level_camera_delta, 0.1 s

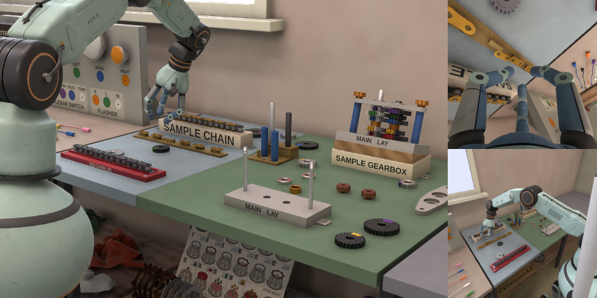R -180 404 1744, -38 91 18, -82 -42 39, 33, tips 0 -24 147, 21 12 146, -21 12 146. Base. Camera 480, 0 28 96, 100 1 0

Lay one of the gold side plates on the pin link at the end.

R500500500500500500539t500477505i523514506m477513506 B500500500
